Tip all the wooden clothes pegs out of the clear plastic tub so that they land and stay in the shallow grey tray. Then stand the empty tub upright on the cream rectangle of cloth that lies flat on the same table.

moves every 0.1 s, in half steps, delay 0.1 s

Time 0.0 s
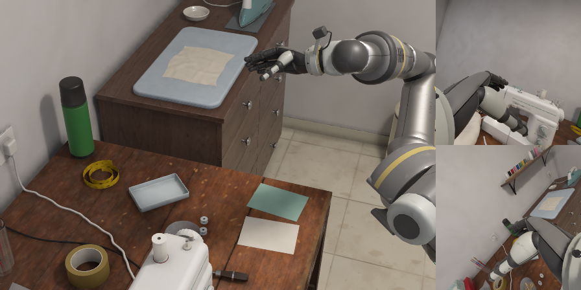C538 R519672543409529469472513595081t513490603i518589604m503590605r489590602l476588586e622692576 L539721408442533574580541544081t513510603i518411604m503411605r489410602l476412586e625780360

hold
Rt500499500i500502500
Rt500493497i500508496m500505498r500502499
Rt499487492i500515491m500512493r500508496l500504497
Rt500482488i500518488m500514491r500515490l499508494
Rt499485488i500516489m500514490r500516489l498515487
Ri500512490m500511491l498515485
Ri500508492r500508493
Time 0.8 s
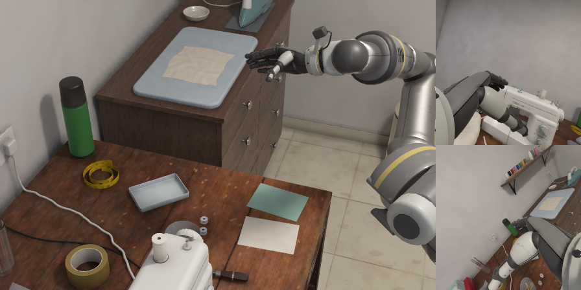C538 R519672543409529469472513595081t512473593i518604597m503603597r489603594l476594581e622692576 L539721408442533574580541544081t513510603i518411604m503411605r489410602l476412586e625780360

Rt501499499i500506494l499505494
Ri500504495l499503496
Rt501500500i500503496
Ri501503496
Ri501503496
Ri501502496
R497498497
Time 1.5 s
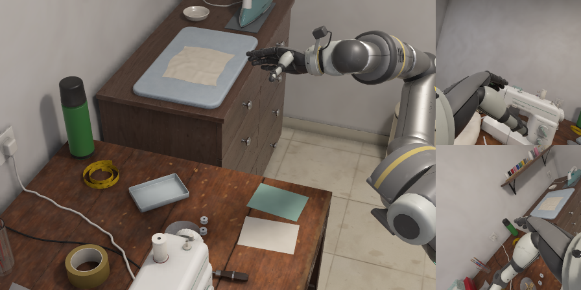C538 R519672543409529469472513595081t513469589i518610592m503610591r489611587l475604571e622692576 L539721408442533574580541544081t513510603i518411604m503411605r489410602l476412586e625780360

R495496491504496499500
R489492483509492497500i500499500
R483488473514490498500e467488506
R476484462517486498500e452486507
R469484455520480495500e443486507
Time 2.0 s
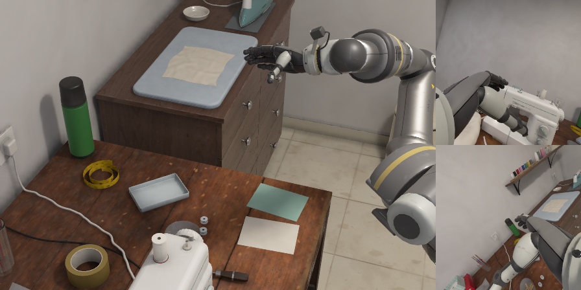C538 R517670539411532467467508594081t513469589i518611589m503610591r489611587l475604571e618690576 L539721408442533574580541544081t513510603i518411604m503411605r489410602l476412586e625779360

R466482446523478495500e433484505
R462484439524476494500e422486504
R460486434524472494500e412492503
R458490432524468494500e407500500
R460494434523466495500e402510498
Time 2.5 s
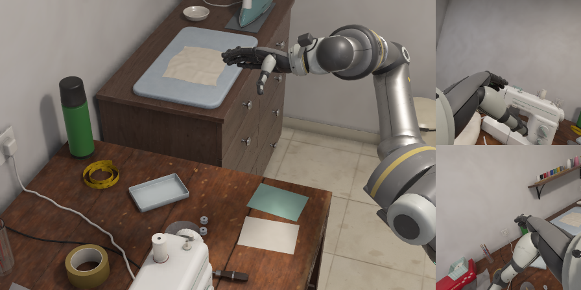C538 R508666524422545457448491585081t513469589i518610590m503610591r489611587l475604571e598686577 L539721407442533574580541544081t513510603i518411604m503411605r489410602l476412586e625780360

R458500438521466494500e398522494
R457508445519466494500e397536489
R454520453514466492500e397552487
R452528469510466493500e404568485
R451538483506468492500e417580484
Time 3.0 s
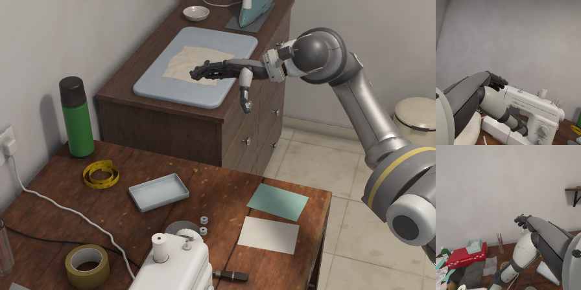C538 R496668507441559445423481561081t513469589i518610590m503610591r489611587l475604571e571693575 L539721407442533574580541544081t513510603i518411604m503411605r489410602l476412586e625780360

R448554494505470490500e428588482
R445572502503472489500e444600484
R450584514499474490500e461606482
R454594524497478491500e485600487
R457602530497484491500e502596490
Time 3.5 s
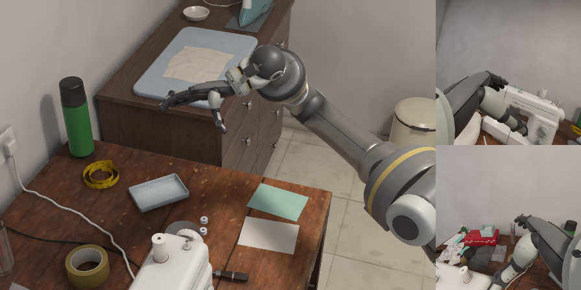C538 R484684506465565433408487537081t513469589i518610590m503610591r489611587l475604571e554718570 L539721407442533574580541544081t513510603i518411604m503411605r489410602l476412586e624780360

R466606537497488491500e514592492
R472614546497490491500e527590494
R478616556497494494500e541584497
R491612566499498496500e552578498
R502610572500502494500e559566499
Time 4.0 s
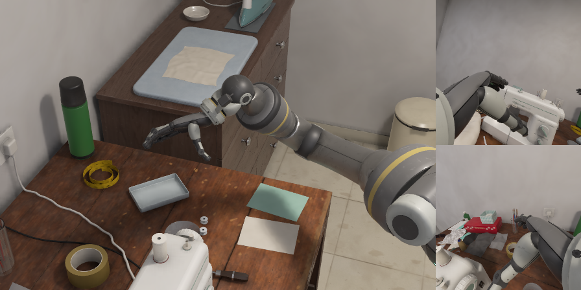C538 R475714517477565428404495526081t513469589i518610590m503610591r489611587l475604571e559743568 L539721407442533574580541544081t513510603i518411604m503411605r489410602l476412586e625780360

R509606574503506494500e565554502
R516600578503508494500e565546502
R523590577504508496500e565538502
R529582575506508495500e562530502
R530570570507508496500e559522502
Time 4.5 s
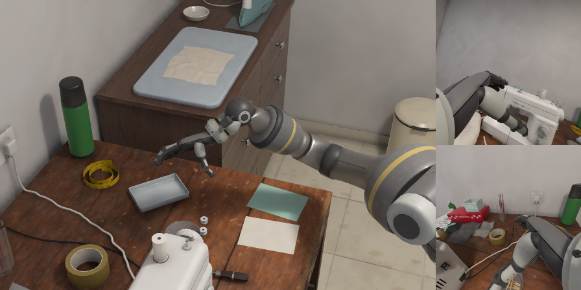C538 R478742538477568430405499531081t513469589i518610590m503610591r489611587l475604571e576757568 L539721407442533574580541544081t513510603i518411604m503411605r489410602l476412586e625780360

R530560562506508497500e554514502
R531548553506508497500e548510502
R525538545506506497500e537506501
R519528532504504496500
R513518520503504497500
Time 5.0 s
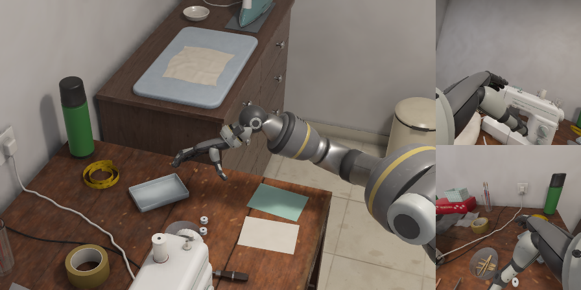C538 R486757554474572436407500537081t513469589i518610590m503610591r489611587l475604571e590762568 L539721408442533574580541544081t513510603i518411604m503411605r489410602l476412586e625780361

R507508510
hold
hold
R500500500
hold
R497508491
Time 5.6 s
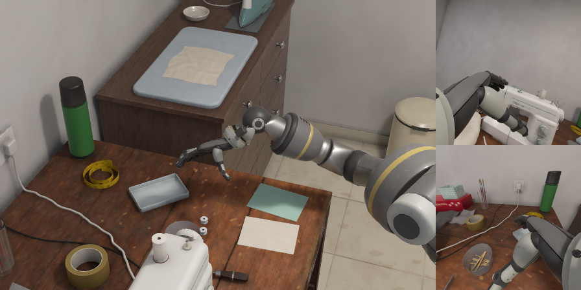C538 R488760557474573437408500539081t513469589i518610590m503610591r489611587l475604571e592762568 L539721408442533574580541544081t513510603i518411604m503411605r489410602l476412586e625780361

R491524478
R484544463
R478560450
R475570441
R475572438
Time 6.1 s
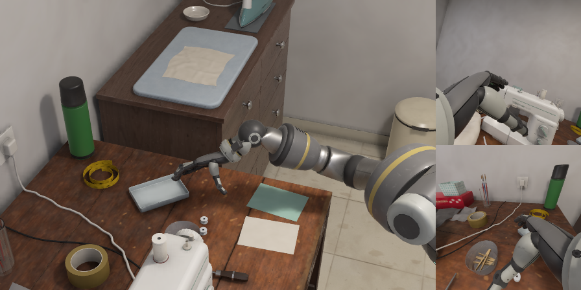C538 R485769550474573437408500539081t513469589i518610590m503610591r489611587l475604571e592765566 L539721408442533574580541544081t513510603i518411604m503411605r489410602l476412586e625780361

R477566443501498501500
R479558448
R483548458500500500500
R487536468
R491526478
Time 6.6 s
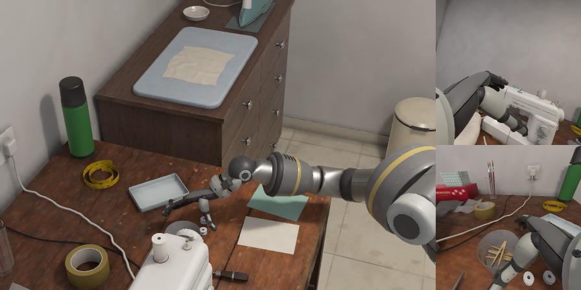C538 R479785535474573437407500538081t513469589i518610590m503610591r489611587l475604571e589771561 L539721407442533574580541544081t513510603i518411604m503411605r489410602l476412586e625780361

R493516487
R497508494
R499502499
hold
R500500500
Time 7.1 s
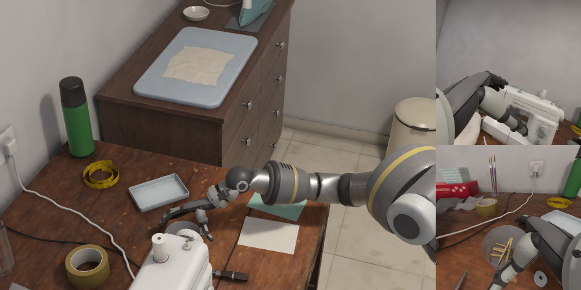C538 R477789532474573437407500538081t513469589i518610590m503610591r489611587l475604571e587773559 L539721408442533574580541544081t513510603i518411604m503411605r489410602l476412586e625780361

hold
Rt504504506i501496504m500497505r499497504l496496505
Rt505512511m500494505r499493505l498493508
Rt505514511i501490506m500491505r498490506l499493507
Rt498516508i501490506m499489504r498490505l502494506
Rt497522507i501490505m499490504r499490505l502495505
Rt497520505i500489504m500492503r500489504
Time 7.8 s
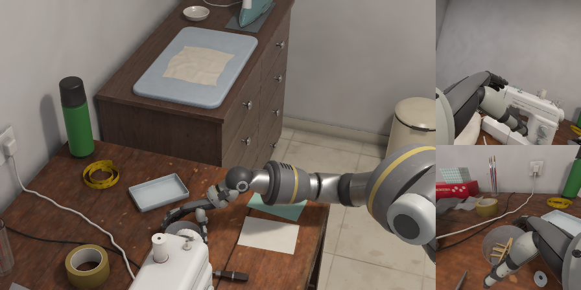C538 R477789532474573437407500538081t517482601i519601596m503602597r487601593l473597579e587773559 L539721408442533574580541544081t513510603i518411604m503411605r489410602l476412586e625780361

Ri500489504m500492503r500489504
Rt502507502i499489504m500492503r501489503
Rt502506501i499489503m500492503r501490502
Rt506506501i499490503m500492503r501490502
Rt506508501i499493502m501491502r501489501
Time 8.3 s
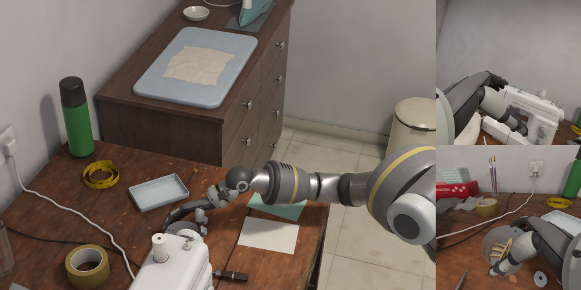C538 R477789532474573437407500538081t516493604i520594600m502592601r488586599l474593582e587773559 L539721408442533574580541544081t513510603i518411604m503411605r489410602l476412586e625780361

Rt501509502m501490502r501489501
Rt493511502m501490501r501489501
R500492500
R500478500499500499500
R497458506492506497500t497513502i499495501m500492501r501492501
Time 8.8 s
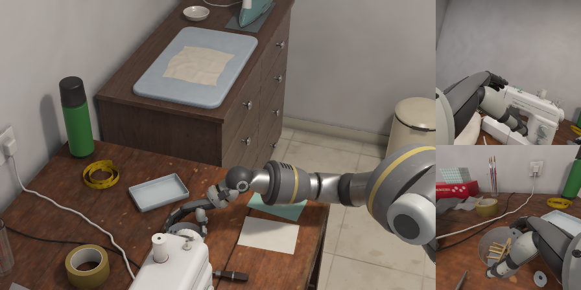C538 R477789532474573437408500538081t517490603i519590601m503586603r488580600l474593582e587773559 L539721408442533574580541544081t513510603i518411604m503411605r489410602l476412586e625780361

R494442514482514492500t499513503i499494502
R489436521476518489500t500513503i499493502m500491502
R486444526474520486500i499492502
R483454535474520486500m500492501
R480462540472520488500t499515503
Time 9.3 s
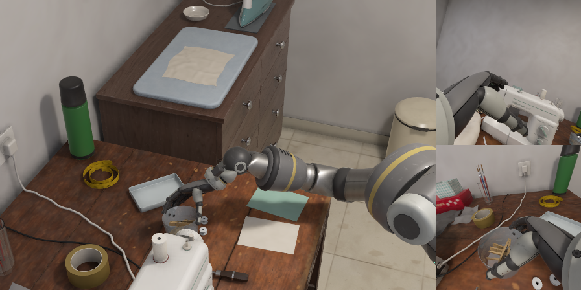C538 R475775536471564429413514548081t518489603i519589601m502585604r488579601l474593582e583770561 L539721407442533574580541544081t513510603i518411604m503411605r489410602l476412586e625780361

R479472542472520488500
R477480543474520486500
R477486546474518486500
R477492549474518486500
R474498549474520486500
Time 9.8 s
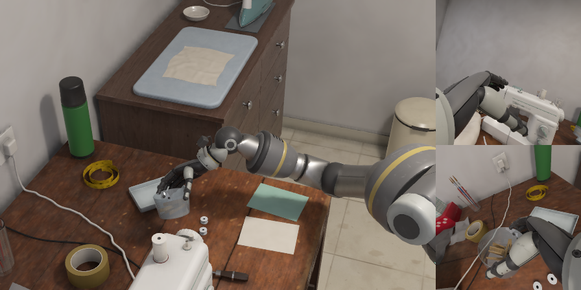C538 R469767547464549420426538556081t519489603i519589601m502585604r488578601l474593582e576767562 L539721407442533574580541544081t513510603i518411604m503411605r489410602l476412586e625780361

R476504547474520486500
R477508546474518486500
R476514544474520486500
R479518542474520486500
R482522539475520485500
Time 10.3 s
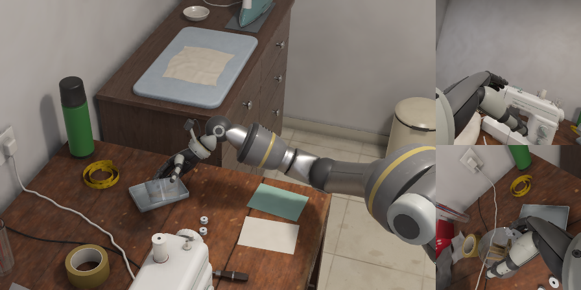C538 R462768560455533417443561555081t519490603i519589601m502585604r488578601l474593582e569763561 L539721408442533574580541544081t513510603i518411604m503411605r489410602l476412586e625780361

R483524532475518485500
R485524525478516488500
R491518517485510492500
R497508508494504497500
hold
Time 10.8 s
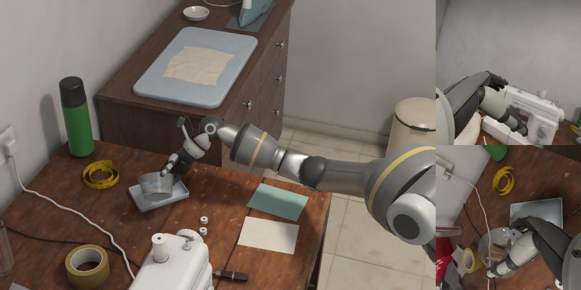C538 R458773568446522419459578548081t519490603i519589601m502585604r488578601l474593582e563761560 L539721408442533574580541544081t513510603i518411604m503411605r489410602l476412586e625780361

hold
hold
R499502501492506494500
R497502503482514489500
R496504507476518486500
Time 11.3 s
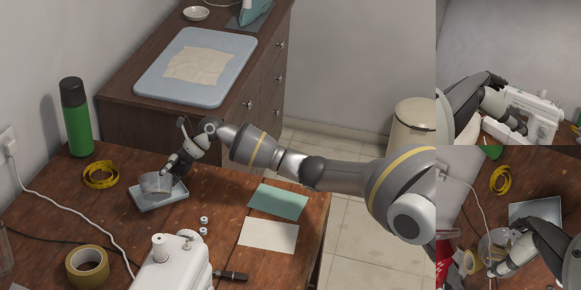C538 R457774568444520420463581546081t519490603i519589601m502585604r488578601l474593582e563761560 L539721408442533574580541544081t513510603i518411604m503411605r489410602l476412586e625780361

R496508507474520486500
R496510507472520485500
R497512508474522484500
R495512510474522484500
R496512507472522485500
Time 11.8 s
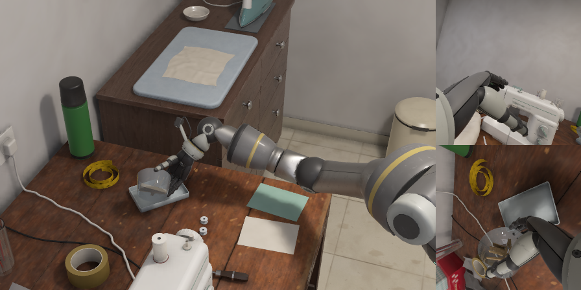C538 R456775570432511427481593531081t519490603i519589601m502585604r488578601l474593582e561761559 L539721408442533574580541544081t513510603i518411604m503411605r489410602l476412586e625780361

R494510505472522485500
R494508508474524484500e496496501
R493504507475524485500
R493504507474524486500
R493504507474524486500
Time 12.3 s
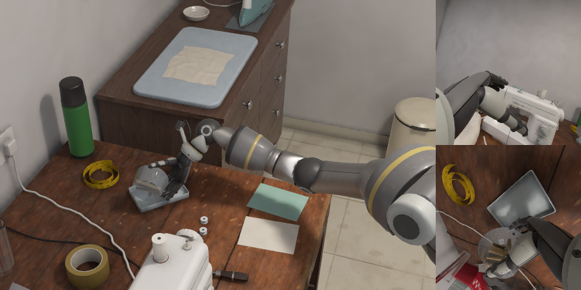C538 R454778573418504443501600506081t519490603i519589601m502585604r488578601l474593582e560761558 L539721408442533574580541544081t513510603i518411604m503411605r489410602l476412586e625780360

R494502508474524486500
R496500507474524486500
R496500507472522488500
R497502508471522489500
R497502508469522490500
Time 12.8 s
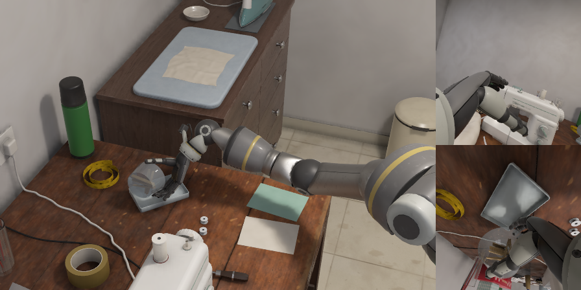C538 R452778576407503462511597479081t519490603i519589601m502585604r488578601l474593582e558761557 L539721407442533574580541544081t513510603i518411604m503411605r489410602l476412586e625780360

R497502508469522493500
R498504507469520493500
R501508507468520495500
R500506508466518496500
R500508506466516499500
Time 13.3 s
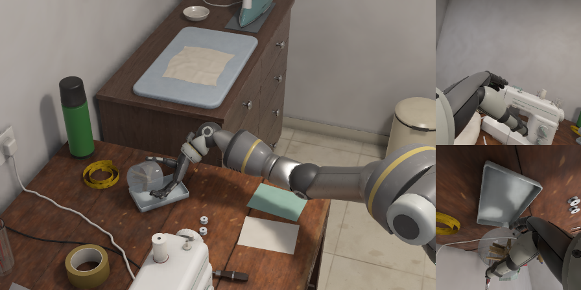C538 R451780579402500481510585449081t519490603i519589601m502585604r488578601l474593582e557763555 L539721408442533574580541544081t513510603i518411604m503411605r489410602l476412586e625780360

R498508504466516499500
R497512503465514500500
R496510504464512506500
R496512501464510511500
R497510500468506516500
